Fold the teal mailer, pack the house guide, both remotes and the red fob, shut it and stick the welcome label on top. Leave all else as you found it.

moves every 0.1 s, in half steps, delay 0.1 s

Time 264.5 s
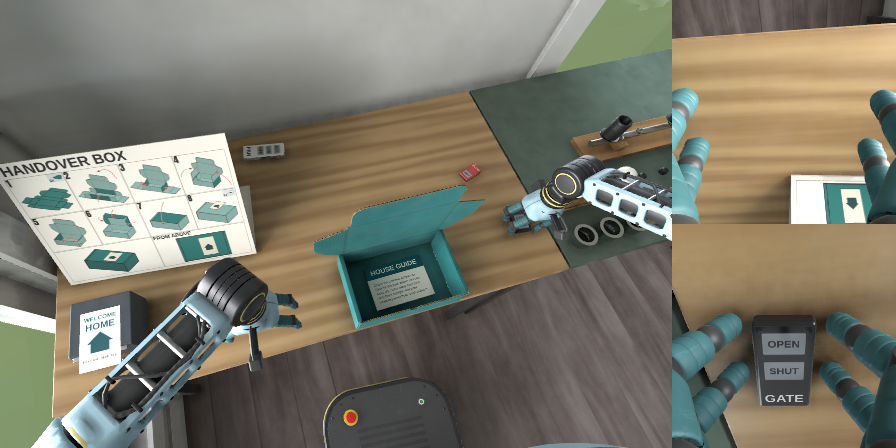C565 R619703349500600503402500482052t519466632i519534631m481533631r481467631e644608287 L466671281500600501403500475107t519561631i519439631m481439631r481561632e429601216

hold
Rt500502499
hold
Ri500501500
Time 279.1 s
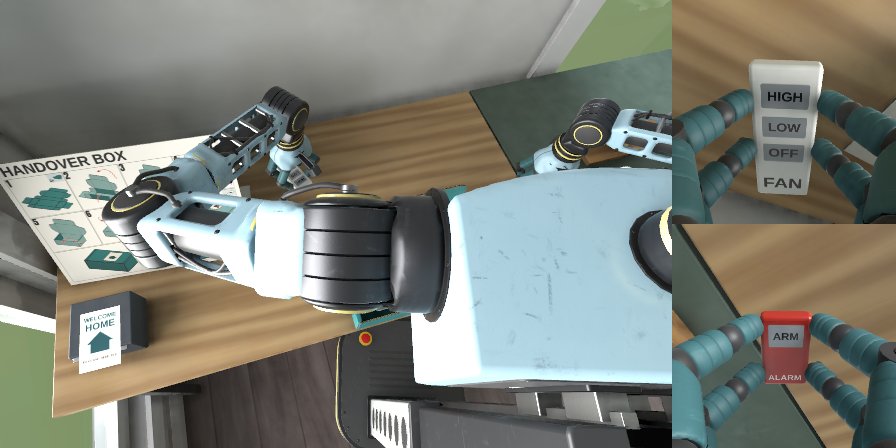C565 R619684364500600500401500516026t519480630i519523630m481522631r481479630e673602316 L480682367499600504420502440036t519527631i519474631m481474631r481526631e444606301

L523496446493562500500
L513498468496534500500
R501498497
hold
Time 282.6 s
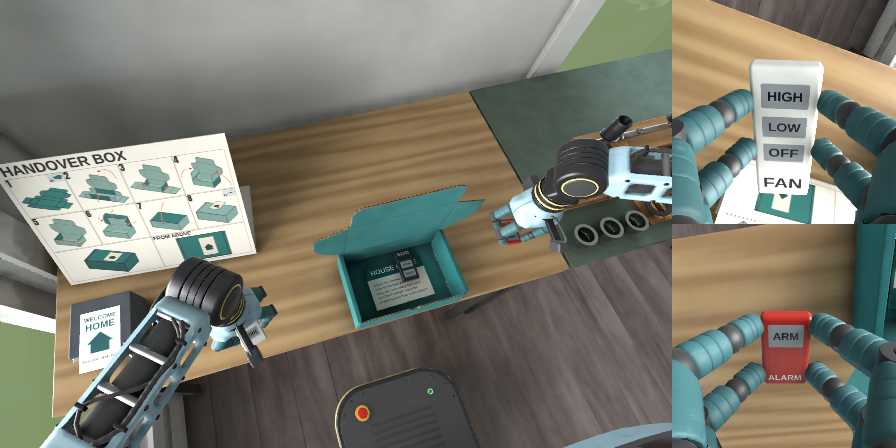C565 R591666326500600500401500484026t519480630i519523630m481522631r481479630e656584299 L463663278500600501417500444036t519527631i519474631m481474631r481526631e441585211

hold
hold
hold
hold
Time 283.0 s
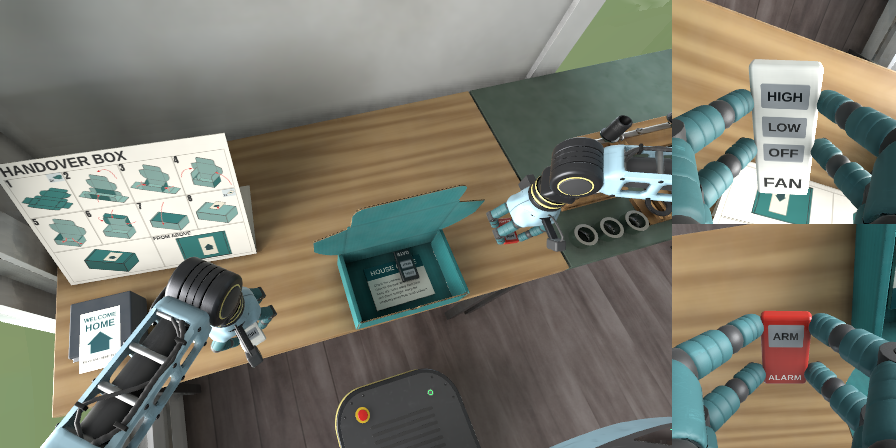C565 R590667328500600499401500484026t519480630i519523630m481522631r481479630e656584298 L463664280500600500417500444036t519527631i519474631m481474631r481526631e442585209

hold
hold
hold
R502502499 L507500503
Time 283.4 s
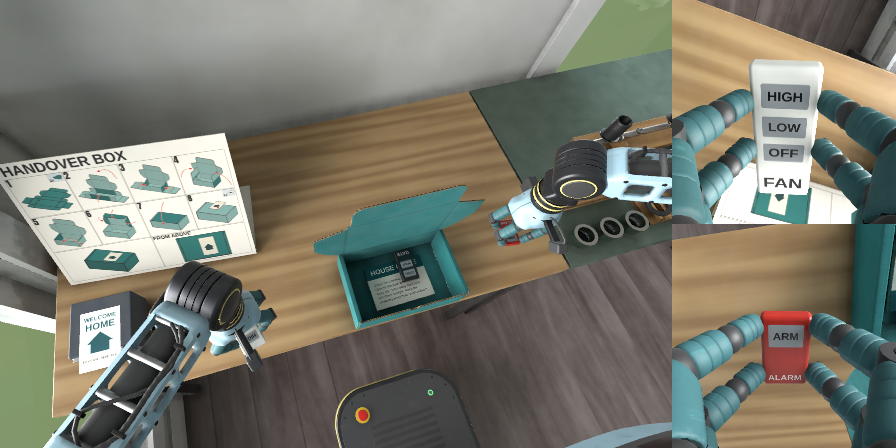C565 R591666326500600500401500484026t519480630i519523630m481522631r481479630e656584298 L463663278500600500417500444036t519527631i519474631m481474631r481526631e441585209

R500510484500494500500 L536504513500504500500
R498520466500486500500i500481493r500516495 L571508524502510499500
R496528455500480500500 L611514543503516498500
R496530455500478500500 L637518555504518500500
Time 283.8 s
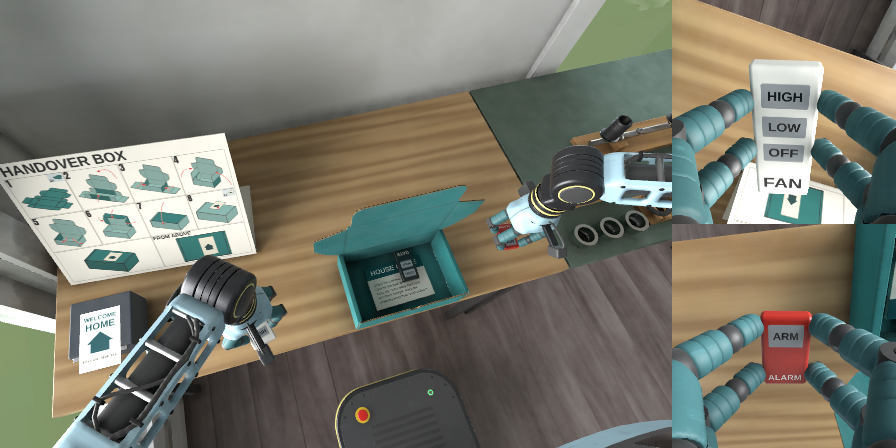C565 R590668325500600500402500482026t519480630i519523630m481522631r481479630e656585298 L467664280500600500416500445036t519527631i519474631m481474631r481526631e443587211

R498522466 L654520563504520500500
L659522564503522498500
L662520565503522498500
L661520563505522497500
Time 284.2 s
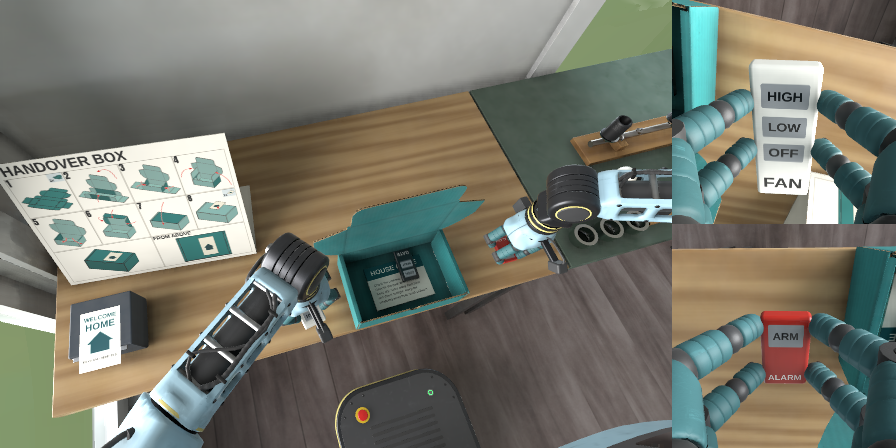C565 R590672319500600500404500472026t519480630i519523630m481522631r481479630e656586297 L492668291501600501410502456036t519527631i519474631m481474631r481526631e451601223

R501500497 L661520563506522499500
L657524561506522499500
L637542555505518497500
L611566543503514498500
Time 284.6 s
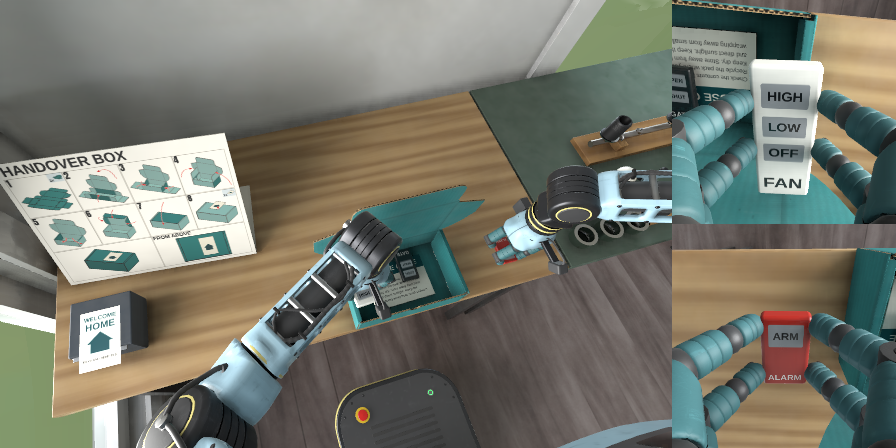C565 R590672319500600500404500472026t519480630i519523630m481522631r481479630e656586297 L515672301502600503406503466036t519527631i519474631m481474631r481526631e467610239

L570596525503510498500
L535614511
L510610501
L500598496
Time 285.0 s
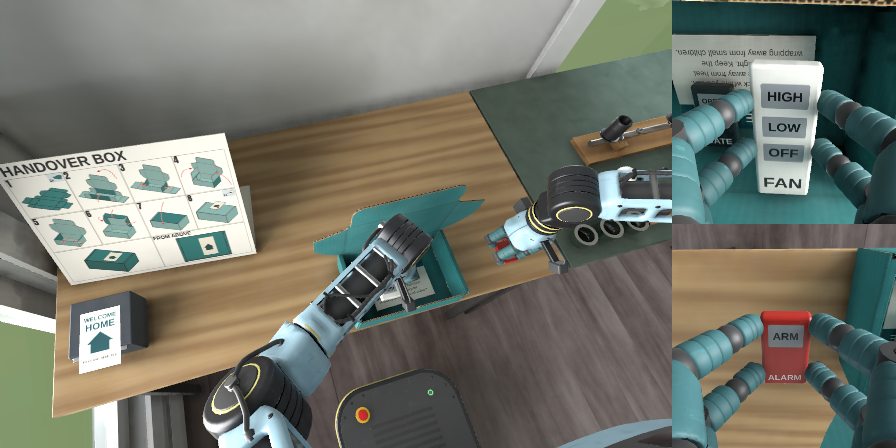C565 R590672319500600500404500472026t519480630i519523630m481522631r481479630e656586297 L530687307503600504404504472036t519527631i519474631m481474631r481526631e480614246

L495576496
L495558496
L495536496
hold
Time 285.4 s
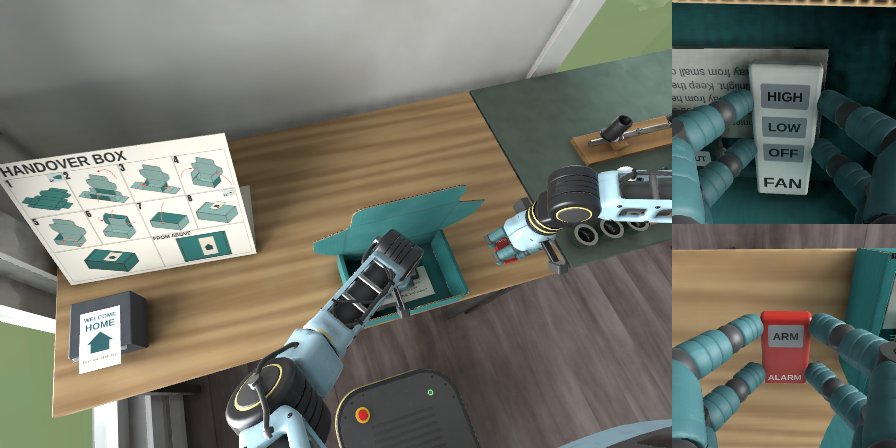C565 R590672319500600500404500472026t519480630i519523630m481522631r481479630e656586297 L530699307503600504404504472036t519527631i519474631m481474631r481526631e486617246

hold
hold
hold
hold
hold
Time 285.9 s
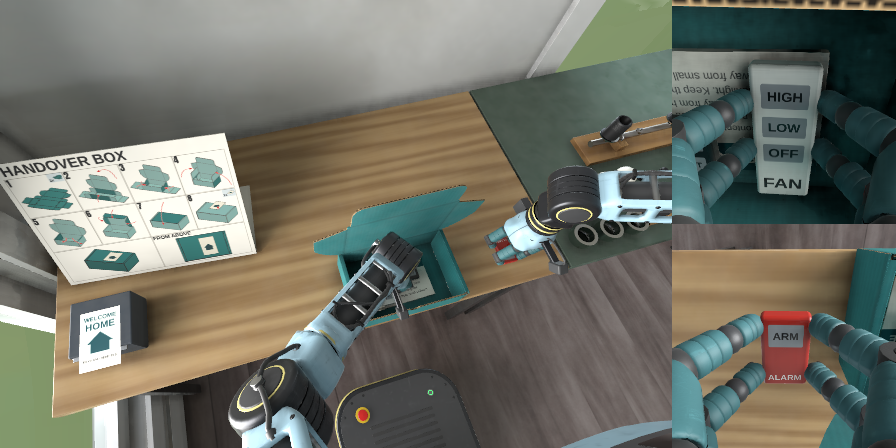C565 R590672319500600500404500472026t519480630i519523630m481522631r481479630e656586297 L530700307503600505404504472036t519527631i519474631m481474631r481526631e487617246

R496498498
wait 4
Lt500494499i500509498m500510498r500490498
L498496497t500499500i500499500m500499500r500499500
L499476498t500502500i500498500m500498500r500502500
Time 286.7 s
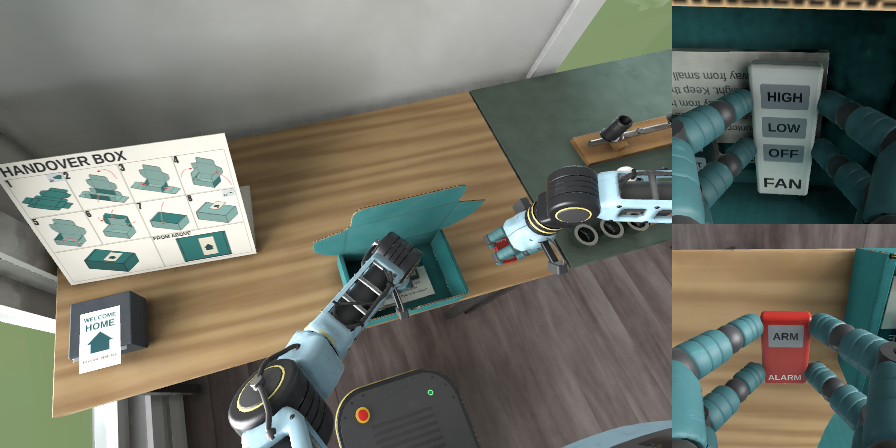C565 R590672319500600500404500472026t519480630i519523630m481522631r481479630e656587297 L530700307503600505404504472037t519527631i519474631m481473631r481526631e487617246

R493500497 L503448498t500504500i500496500m500496500r500504500
R466500486501500502500 L515410502t500507500i500494500m500495500r500507500
R431500472 L521386504500502500500m500495500
R392502458503500501500 L508374498504516500500t500503500e455474511
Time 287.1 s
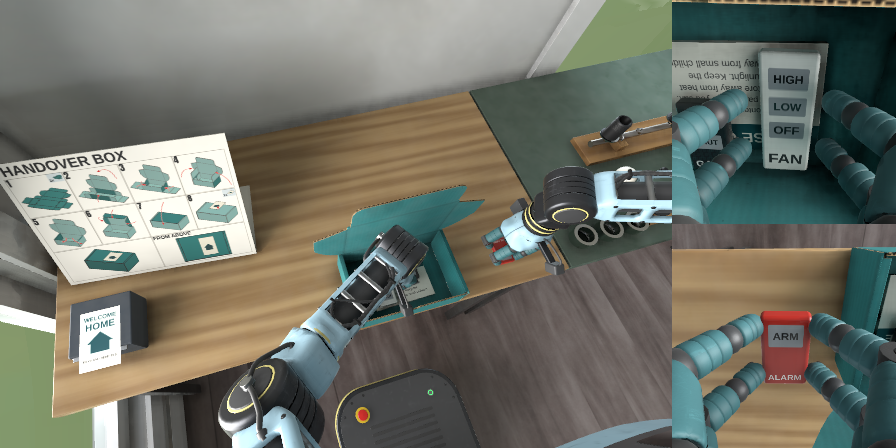C565 R587672318500600500404500472026t519480630i519523630m481522631r481479630e655587297 L531691307503600505404505472047t519532631i519469631m481469631r481531631e484616246

R369502451503502501500 L479378489512534500500e430466496
R356504445504502500500 L435394474522560498500
R352504443506502501500 L397414462528582497500
R361518445 L372428452534596498500
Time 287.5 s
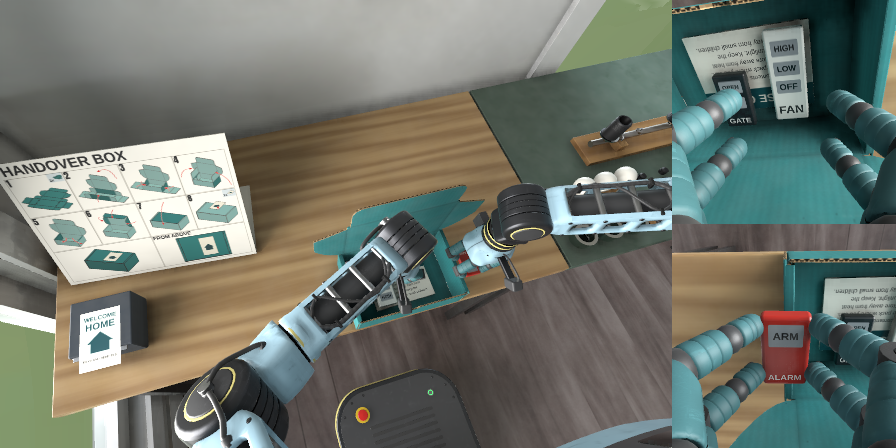C565 R567673311500600501404500473026t519480630i519523630m481522631r481479630e642593301 L527673306505599512400506493052t519534631i519466631m481466631r481534631e474612245

R379538452e387538496 L363434448536604497500
R418572466e411538484 L361434456537610496500
R458598481 L365432475540614492500
R486610492502500503500 L385432519539618488500
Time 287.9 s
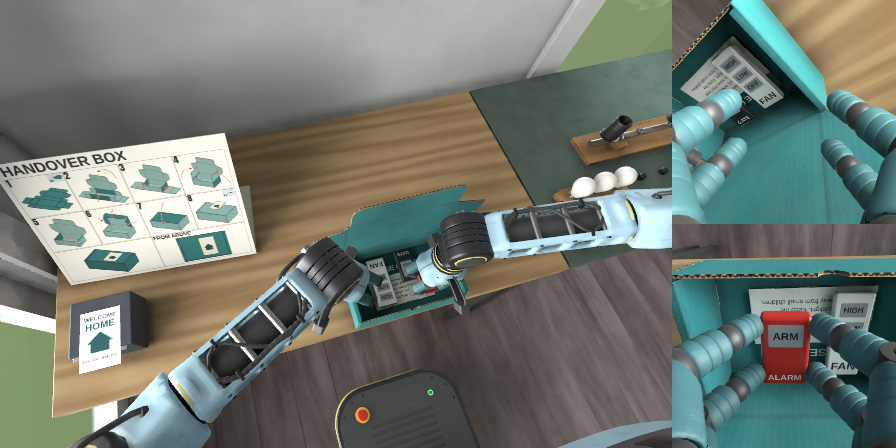C565 R550678305500600502404501473026t519480630i519523630m481522631r481479630e623600301 L509664300516596524409505542052t519534631i519466631m481466631r481534631e451599229

R501606497 L410432564538616481500
R506588501 L440440593531602478500
R507568503 L465450599526582477500
R504544510 L483466572517554485500
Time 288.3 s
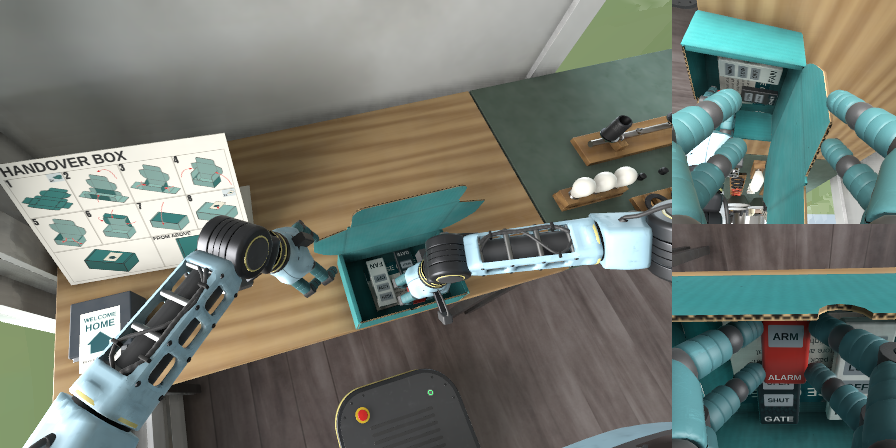C565 R547696303499600503404500474026t519480630i519523630m481522630r481479630e616606297 L492653308543588523457498590052t519534631i519466631m481466631r481534631e444587224

R501524513
L502490511505512497500
hold
hold
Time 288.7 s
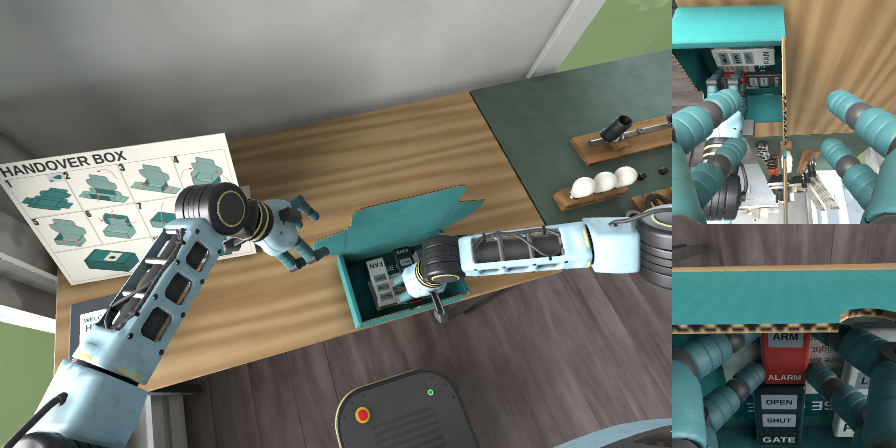C565 R547700305499600503404500473026t519480630i519523630m481522630r481479630e614608295 L491649315551584519474494596052t519534631i519466631m481466631r481534631e446589231

hold
hold
hold
R503498501t500509497i500486495m500486495r500512496 Lt500494500i500506500m500506500r500494500
R503492501t500503499i500495499m500495499r500504499 Lt500488500i500512500m500512500r500488500
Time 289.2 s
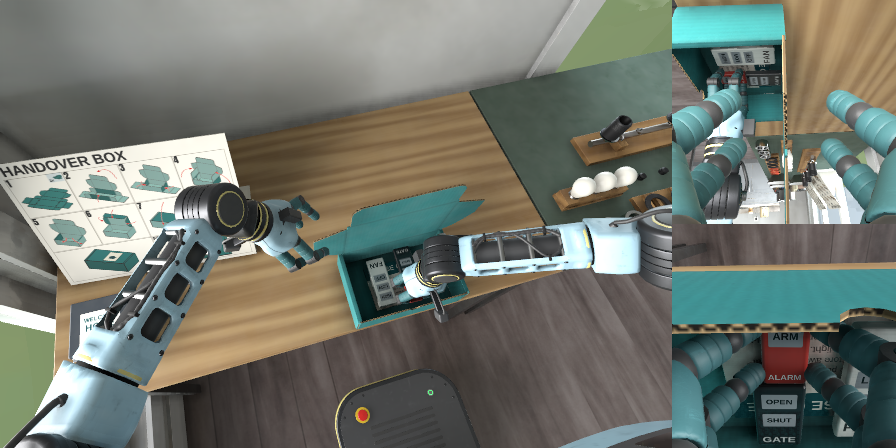C565 R547700305499600503404500473026t519480630i519522630m481522630r481479630e614608295 L491649315552584519474494596052t519534631i519466631m481466631r481534631e446589231

R500472500t500499500i500501500m500501500r500499500 Lt500488500i500512500m500512500r500488500
R496444498t500497500i500503500m500503500r500497500 Lt500498500i500504499m500504499r500495499
R488410496t500495500i500505500m500505500r500495500 Lt500494498i500511497m500511497r500489497
R482384494500498500500t500493500i500506500m500506500r500494500e512460535 Lt500499500i500503500m500503500r500497500
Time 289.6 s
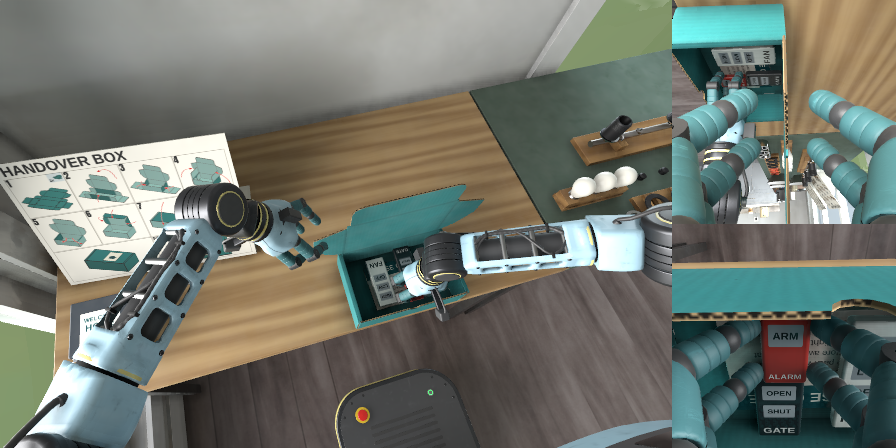C565 R547698306499600503404500473030t519478630i519524631m481523631r481478631e616607296 L491649315552584519474494596031t519523631i519476631m481476631r481524631e446589231

R481366493501486497500i500503500m500504500e508450540 Lt500493499i500509498m500510498r500490498
R485356495501470494500e506440544 Lt500500501i500498501m500498501r500502501
R495350496503444493500 Lt500497500i500505499m500505499r500495499
R506346499504420491500 Lt500502501i500496502m500496502r500504502
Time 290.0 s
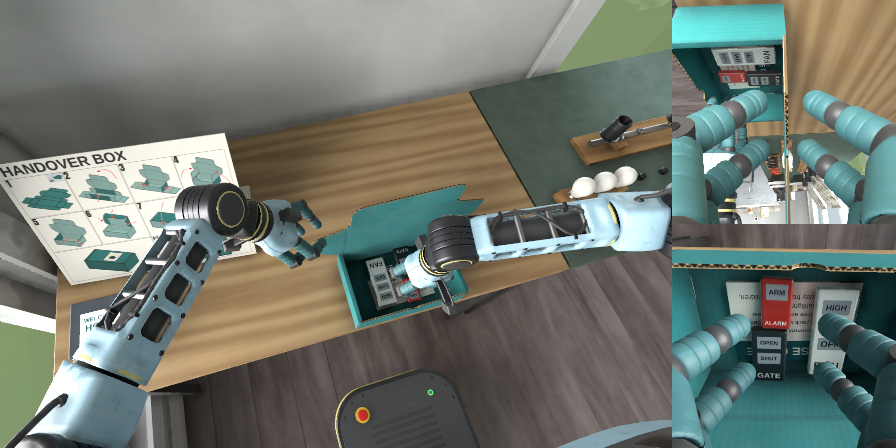C565 R544680305499600504405500470041t519472630i519529631m481528631r481472631e618600302 L491649315552584519474494596021t519519630i519482629m481483630r481517630e446589231

R514344501505402490500 Lm500497501r500503501
R518344503506394487500t500500501 Lr500504501
R515344512509388488500
R510350527509384488500
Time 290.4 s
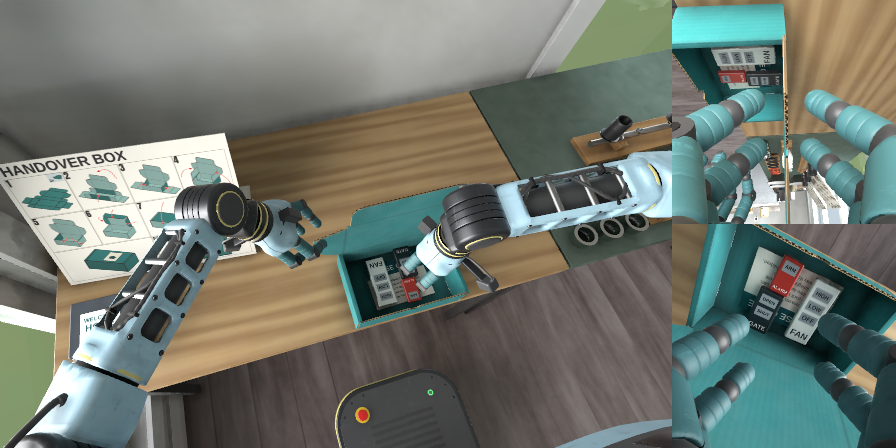C565 R545656305500600507425505434042t519471630i519529631m481529631r481471631e620587309 L491649315552584519474494596024t519520631i519480631m481481631r481519631e446589231

R498368558510380489500
R486390584511382491500
R480416597510396494500
R477440592510416496500
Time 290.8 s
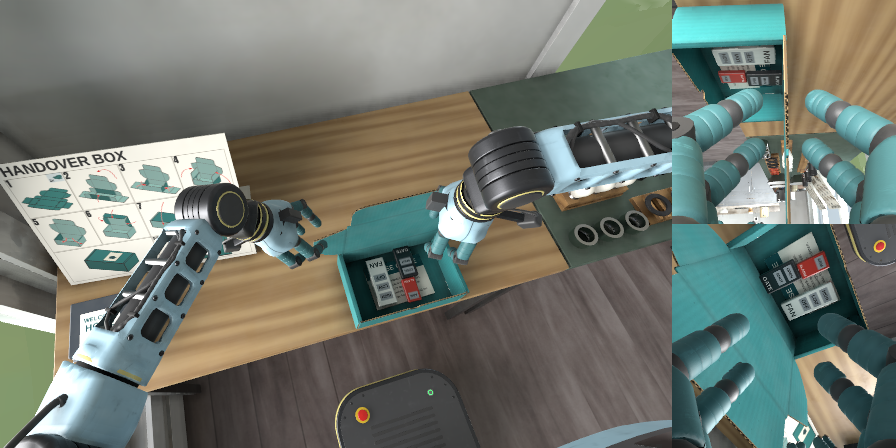C565 R545631313499599513488513402042t519471631i519529631m481529631r481471631e622574313 L491649315552584519474494596025t519521631i519479631m481479631r481521631e446589231

R485464563508444498500
hold
hold
R501496502
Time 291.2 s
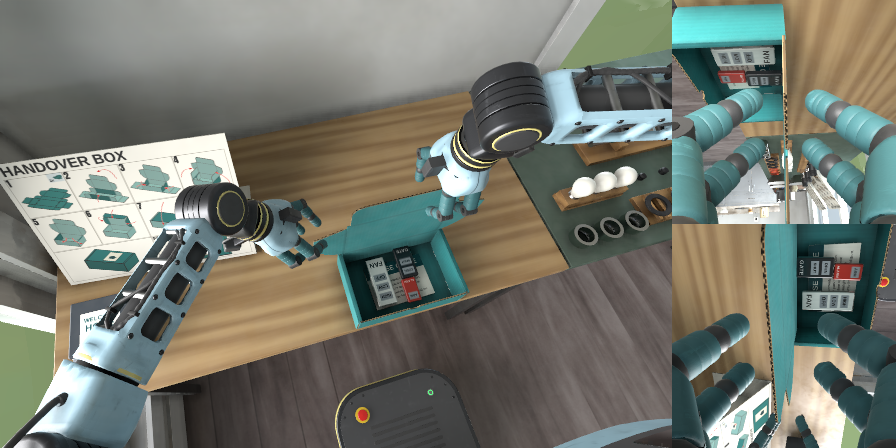C565 R542624325496599516526517405042t519471631i519529631m481529631r481471631e621569313 L491650315551584519474494596025t519521631i519479631m481479631r481521631e446589231

Re498492501
hold
hold
hold
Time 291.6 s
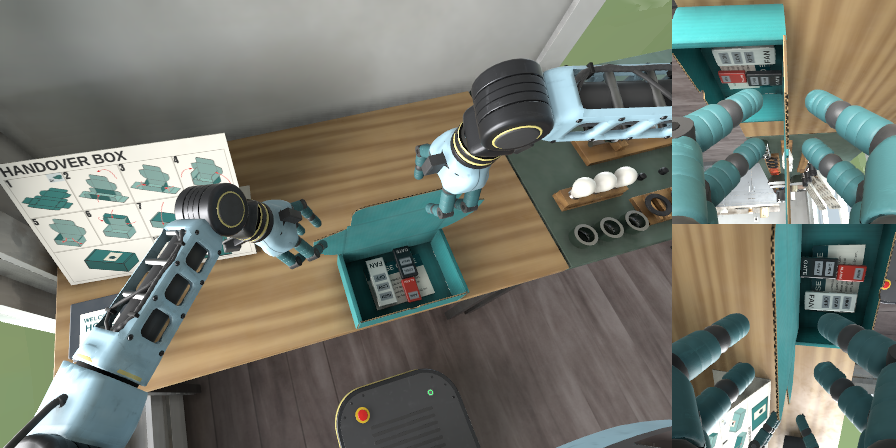C565 R541623326495598517527517405042t519471631i519529631m481529631r481471631e621568314 L491649315551584519474494596025t519521631i519479631m481479631r481521631e446589231

hold
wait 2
R505500497
R508500498
hold
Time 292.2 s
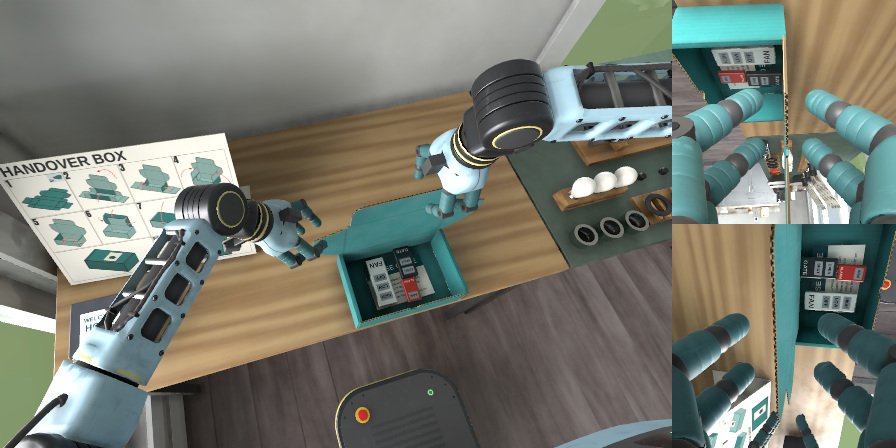C565 R541623326495598517527517405042t519471631i519529631m481529631r481471631e621568314 L491649315551584519474494596025t519521631i519479631m481479631r481521631e446589231

hold
R503498498
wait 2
R499522506t500512500i500489501m500489501r500511501
R498546513501498502500
